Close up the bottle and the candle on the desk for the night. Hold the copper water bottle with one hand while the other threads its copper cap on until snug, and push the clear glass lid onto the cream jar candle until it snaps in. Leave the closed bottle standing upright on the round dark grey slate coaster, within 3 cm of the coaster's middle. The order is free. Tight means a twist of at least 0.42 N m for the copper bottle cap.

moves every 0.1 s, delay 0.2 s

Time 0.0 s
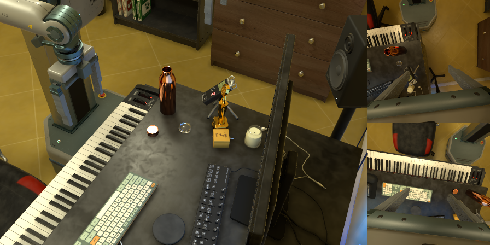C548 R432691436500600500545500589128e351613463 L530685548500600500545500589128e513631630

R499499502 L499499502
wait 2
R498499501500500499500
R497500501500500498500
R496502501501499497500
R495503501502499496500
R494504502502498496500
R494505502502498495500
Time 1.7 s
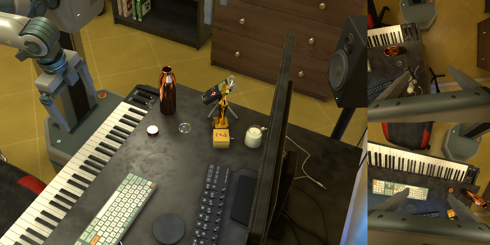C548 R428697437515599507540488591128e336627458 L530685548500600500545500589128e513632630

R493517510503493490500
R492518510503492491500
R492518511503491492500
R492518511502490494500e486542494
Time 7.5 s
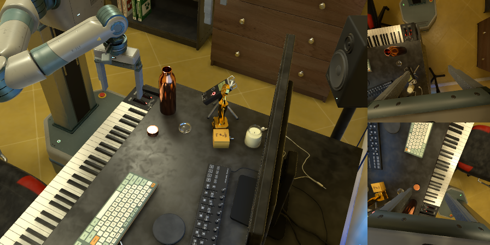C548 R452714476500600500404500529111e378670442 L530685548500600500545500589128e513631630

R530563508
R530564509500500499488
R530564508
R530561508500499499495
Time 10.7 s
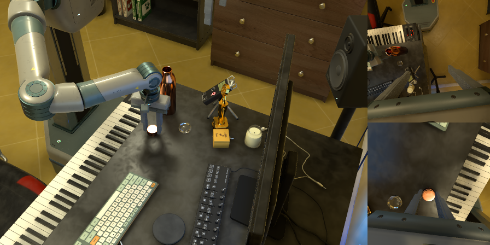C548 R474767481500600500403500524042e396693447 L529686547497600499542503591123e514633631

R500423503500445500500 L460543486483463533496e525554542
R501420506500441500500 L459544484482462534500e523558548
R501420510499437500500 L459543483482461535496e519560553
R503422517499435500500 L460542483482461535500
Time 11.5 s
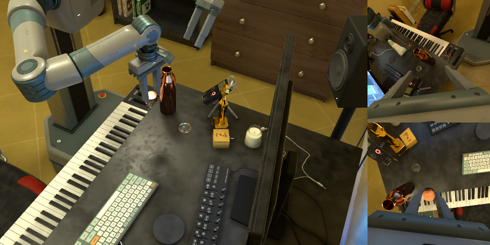C548 R475725485501600500437501422042e400673447 L508711537459576450461535585109e525662656

R514466555500440500500e542478522 L470539486483463533496e497547529
R511480544500453500500 L475532489485469528500e498528516
R507491530 L477524491487476523500
R504500517 L481516494490482517500
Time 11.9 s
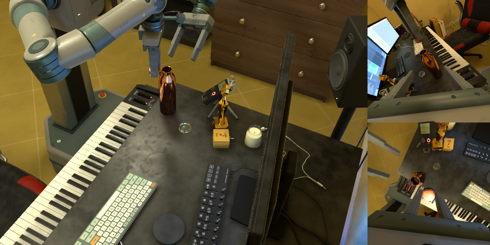C548 R478710498500600500489500401042e411661453 L499723532462552424424530558101e525678669

R501504511 L484513495492485514500
R501506509 L488512496493486513500
R500505507 L490514496494486512500
L492515497494486512500
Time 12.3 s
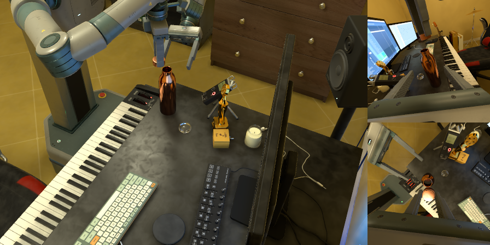C548 R481707508500600500522500402042e417660456 L493731529475532408406514531101e526674666

R500501503 L492513497495488510500
L495509498
hold
L498501500499498501500
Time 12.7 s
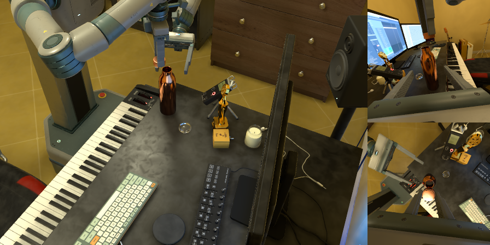C548 R481709510500600500522500403042e418661456 L490736528485523404401503516101e526675659

hold
hold
R499499501500499500500
hold
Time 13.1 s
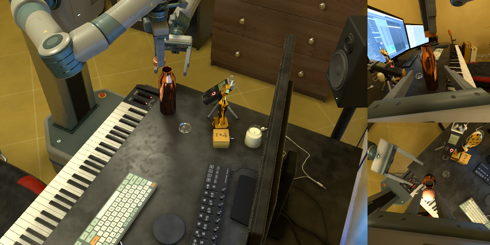C548 R481709510500600500522500402042e418661456 L489737527488521403401500512101e526677658

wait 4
L499498501
hold
hold
L497500493
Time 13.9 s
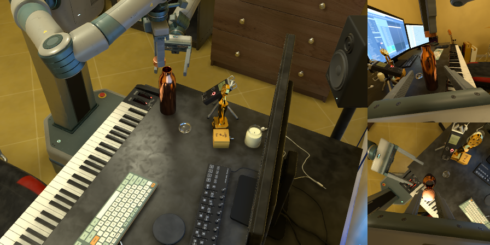C548 R481709510500600500523500403042e418661456 L489737527488521403401500512101e526677658

L496502483500500500497
L494506469
L492508459500500500493
L492509454e496508452
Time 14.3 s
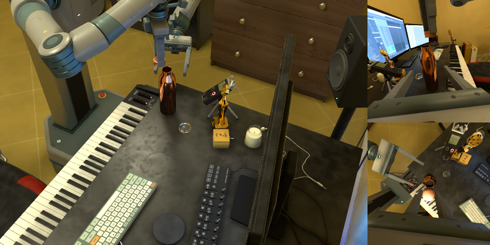C548 R481709510500600500523500403042e418661456 L489737527488520403401500512101e526677656

L492509455501500500497
L493507462
L494505471
L496503483
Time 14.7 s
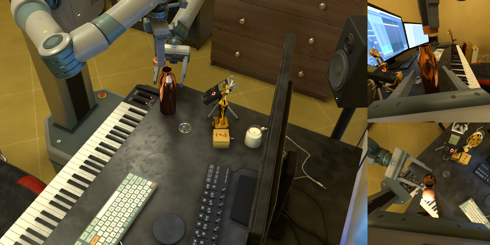C548 R481709510500600500523500403042e418661456 L487740513488521403401500512088e526679642

hold
hold
L499499500499500500460
L499499500499500500460
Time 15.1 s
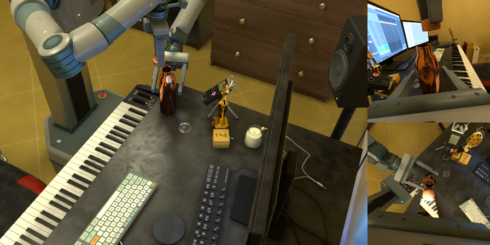C548 R481709510500600500523500403042e418661456 L486742505488521403401500512088e524680635

L500499500500500500460
L499499501500500500490
L499499501500500499490
L499499501500500499490
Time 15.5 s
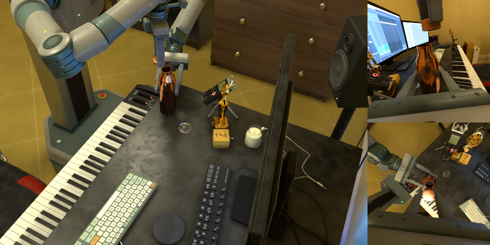C548 R481709510500600500523500403042e418661456 L486742505488521403401500512063e524681635

hold
hold
hold
hold
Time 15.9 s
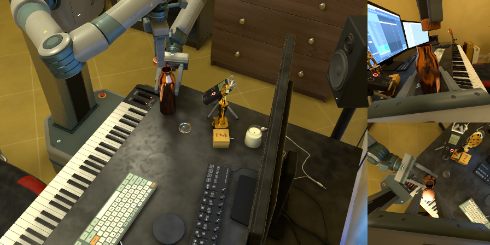C548 R481709510500600500523500403042e418661456 L486742505488521403401500512063e524681635

hold
hold
R506500502
R512502504
R517504505
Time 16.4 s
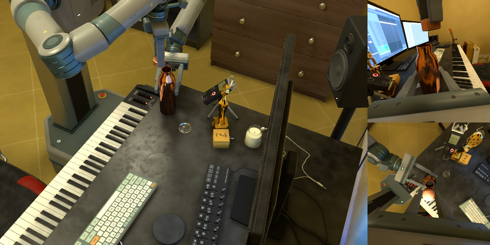C548 R481709510500600500523500403042e418661456 L486742505488521403401500512063e524681635

R517507506
R512510505
R506512503
R502514502500500499500
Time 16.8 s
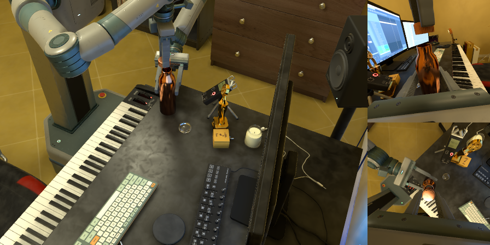C548 R486711511500600500523500403042e422662458 L486742505488521403401500512063e524681635

R500515501
R499515501
R499515501
R500514501
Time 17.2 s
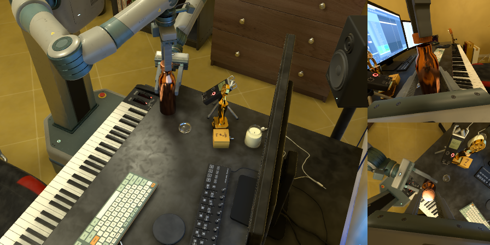C548 R487715511500600500523500403042e423664459 L486742505488521403401500512063e524681635

R500514501500504500500e500507499
R499510501500522500500e499502499
R499505501500543500500e500498500
R499503501500560500500e501497501
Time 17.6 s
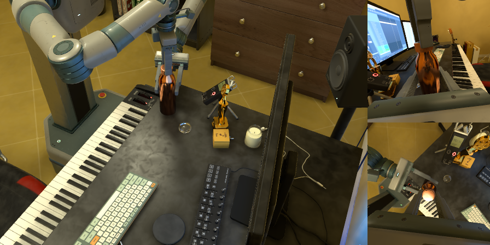C548 R487719511500600500522500403042e422667458 L486742505488521403401500512063e524681635

R499503501500570500500
R499503501500573500500
R499502501500575500500e499495500
R499502501500575500500
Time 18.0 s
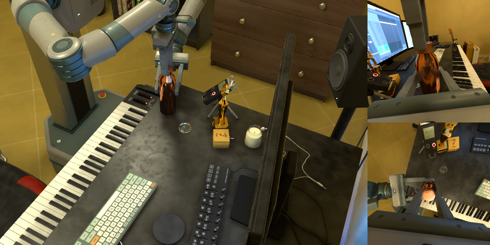C548 R487720511500600500463500407042e422666458 L486742505488521403401500512063e524681635

R499502501500575500500
R499502501500575500500
R499502501500575500500e499495500
R499502501500575500500
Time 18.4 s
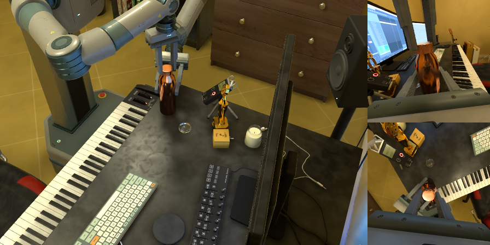C548 R487720511500600500412500452042e422664458 L486742505488521403401500512063e524681635

R499502501500575500500
R500502502500575500500
R500502501500575499500e500494501
R500502502500575499500
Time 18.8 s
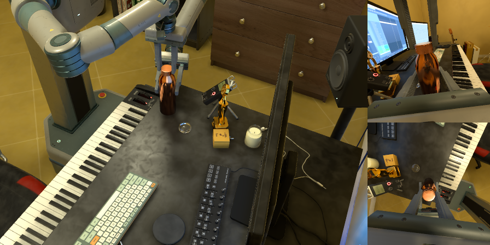C548 R487720511500600500407500537042e421662458 L486742505488521403401500512063e524681635

R500502501500575499500
R500502501500575500500e500494501
R500502501500575500500
R500502501500575499500
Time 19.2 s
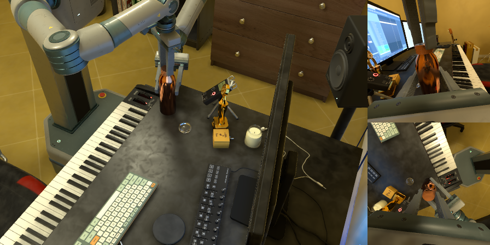C548 R487720511500600500451500587042e421660458 L486742505488521403401500512063e524681635

R500502501500575499500e500491502
R500502501500575499500
R500502500500575500500
R500502500500575500500
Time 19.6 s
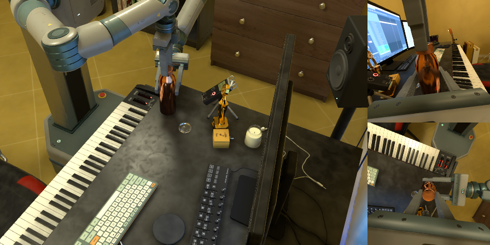C548 R487721511500600500536500593042e420657458 L486742505488521403401500512063e524681635

R500502500500575500500
R500502500500575500500e500491502
R500501500500572500500
R500501500500555500500
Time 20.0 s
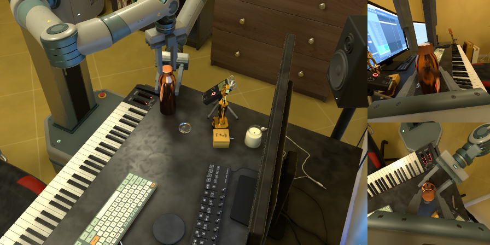C548 R487721511500600500591500541042e420655459 L486742505487521403401500513063e524681635

R499501501500534499500
hold
hold
hold
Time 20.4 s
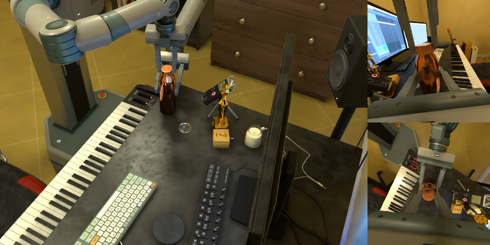C548 R487721511500600500600500490042e420652459 L486742505486521403401500514062e524682636

hold
R500500500500504500517
R500499500
R500499500497502500500
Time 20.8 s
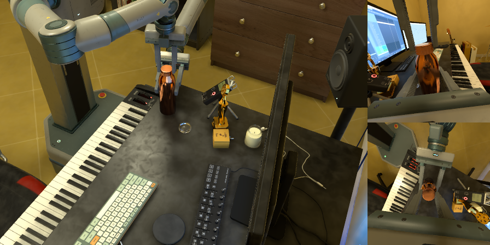C548 R487721511500600500599500488044e420652459 L486742505485521403401500515062e524682636

R499498500492499500500
R499500501484494501500
R499501500477491502500
R499501500472488502500
